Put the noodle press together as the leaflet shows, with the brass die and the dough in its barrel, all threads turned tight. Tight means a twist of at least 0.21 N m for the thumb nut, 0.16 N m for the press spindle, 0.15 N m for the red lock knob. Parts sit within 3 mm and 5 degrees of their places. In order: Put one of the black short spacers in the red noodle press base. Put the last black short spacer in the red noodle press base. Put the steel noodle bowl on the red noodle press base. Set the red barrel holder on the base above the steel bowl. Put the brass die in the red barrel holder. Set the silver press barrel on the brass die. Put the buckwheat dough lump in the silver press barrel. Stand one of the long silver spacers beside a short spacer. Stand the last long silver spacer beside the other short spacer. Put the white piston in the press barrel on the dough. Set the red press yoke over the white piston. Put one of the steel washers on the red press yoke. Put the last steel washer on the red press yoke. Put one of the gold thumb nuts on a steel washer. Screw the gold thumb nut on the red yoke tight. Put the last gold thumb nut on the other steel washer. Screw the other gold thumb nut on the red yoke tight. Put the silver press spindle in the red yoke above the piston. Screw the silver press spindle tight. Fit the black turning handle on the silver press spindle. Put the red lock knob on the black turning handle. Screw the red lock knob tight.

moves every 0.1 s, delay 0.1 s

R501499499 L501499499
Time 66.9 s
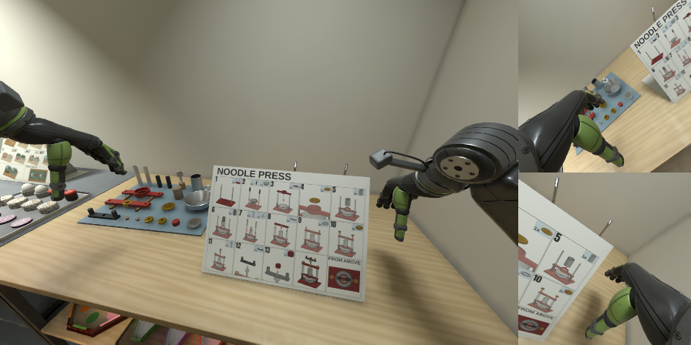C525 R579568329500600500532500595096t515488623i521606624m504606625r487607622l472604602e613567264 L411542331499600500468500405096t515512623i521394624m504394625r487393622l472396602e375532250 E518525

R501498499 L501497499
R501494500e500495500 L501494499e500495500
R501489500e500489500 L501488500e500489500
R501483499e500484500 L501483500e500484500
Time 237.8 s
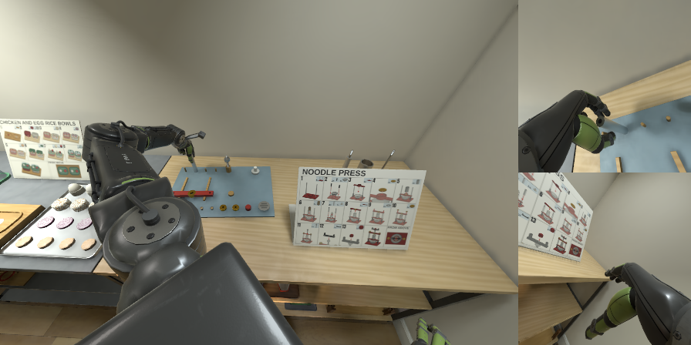C543 R588644253546582535564443551096t515488623i521606624m504606625r487607622l472604602e591606160 L414635425500600499527499404017t515470624i524438626m506438626r490460566l478461559e416555332 E551543

Lt500494501m500506500
Lt500502500i500501500m500501500
Lt500495498i499503499m500503498r500500499l500500499
Lt501488496i499506498m500506497r500500497l501500497
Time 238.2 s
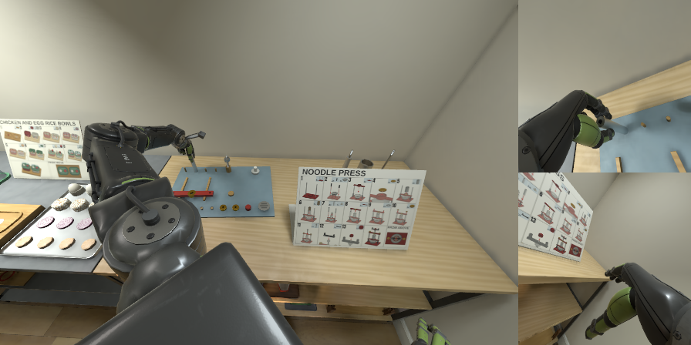C543 R588644253546582535564443551096t515488623i521606624m504606625r487607622l472604602e591606160 L414635425500600499527499404014t515470624i524440626m506440625r490460566l478461559e416555332 E551543

Lt502484494i499508497m499507496
Lt502485495r500500497l501499497
L501498499t501485495i498509497m499508497r500500497
Lm500507498r500500497l500500498
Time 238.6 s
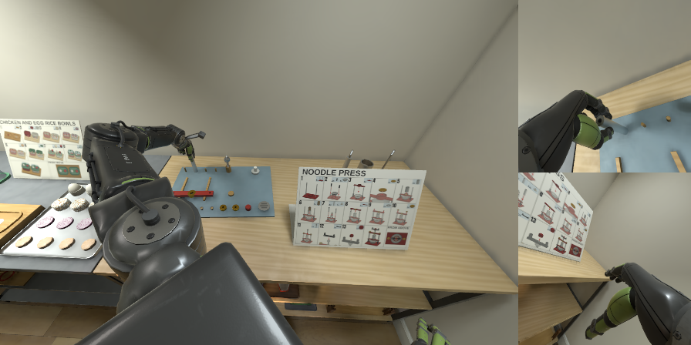C543 R588644253546582535564443551096t515488623i521606624m504606625r487607622l472604602e591606160 L414635425500600499527499404010t515467623i524441625m506442624r490460562l479460556e416555332 E551543

Lr500500497l500500498
Lr500500497l500500498
hold
Lr500499498l500499498
L502498499
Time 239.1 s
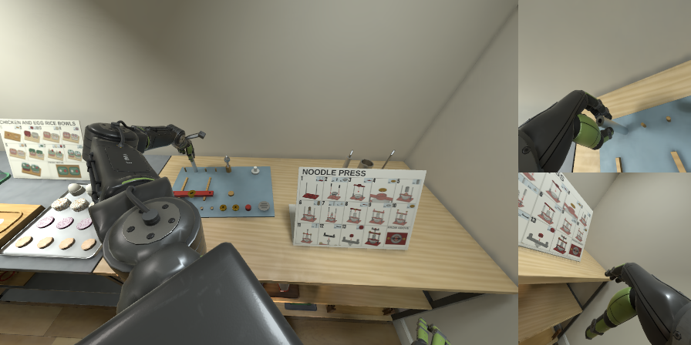C543 R588644253546582535564443551096t515488623i521606624m504606625r487607622l472604602e591606160 L414635425500600499527499404010t515467623i524441625m506442625r490460558l478459552e416555332 E551543

L503498499
Lr500499499l500499499
hold
hold
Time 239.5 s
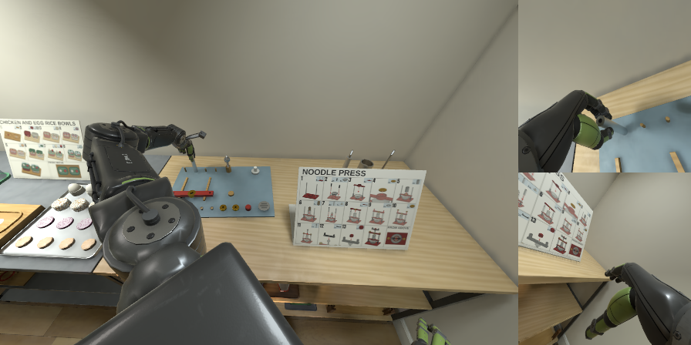C543 R588644253546582535564443551096t515488623i521606624m504606625r487607622l472604602e591605160 L415635425500600499527499404010t515467623i524441625m506442625r490459557l478458551e417555332 E551543

L501485498i498510497r499499499e495502495
L501471499e489501489
L501459499
L501451498
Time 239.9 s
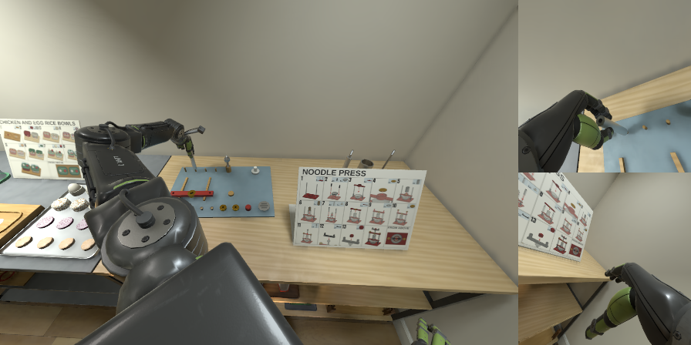C543 R588644253545582535564443551096t515488623i521606624m504606625r487607622l472604602e591605160 L415625425500600499527500404010t515467623i524441626m506442625r490458556l478458551e413555329 E551543

L500448498
L500452499
L501463500
L501475500
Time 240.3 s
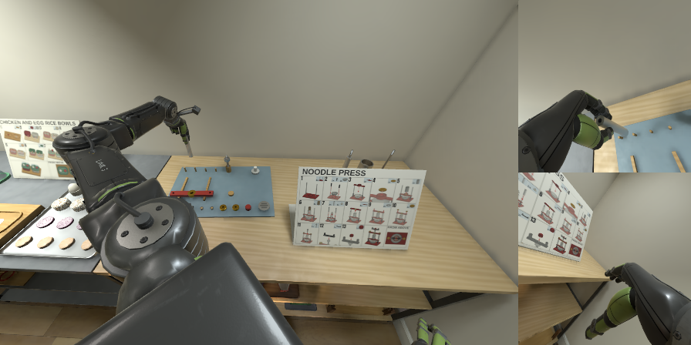C543 R588644253546582535564443551096t515488623i521606624m504606625r487607622l472604602e591605160 L415605425500600499527500404010t515467623i523441626m506442625r490458556l478458551e410554326 E551543

L501487499
hold
hold
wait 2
B501500500
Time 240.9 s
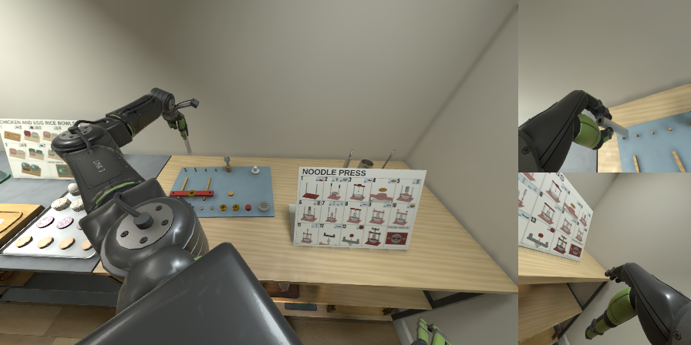C543 R588644253546582535564443551096t515488623i521606624m504606625r487607622l472604602e591605160 L415602425500600499527499404010t515467623i523441626m506442625r490458556l478458551e410553326 E551543

B506495500
B516487500
B527478501
B536471501
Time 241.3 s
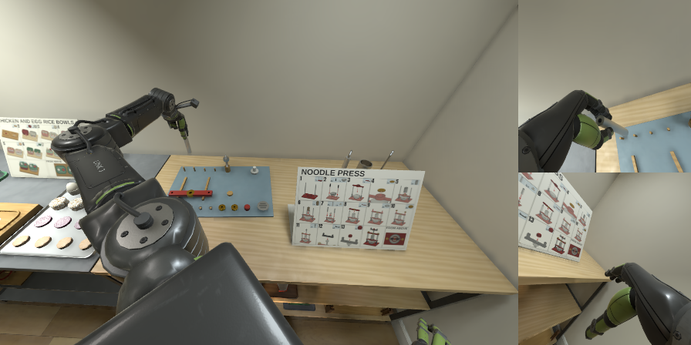C543 R590643253546582535564442551096t515488623i521606624m504606625r487607622l472604602e594605160 L416603424501600499527499404010t515467623i523441626m506442625r490458556l478458551e413553326 E551543

B543466500
L503498500500500501500 B546463500
B546463501
B543466501
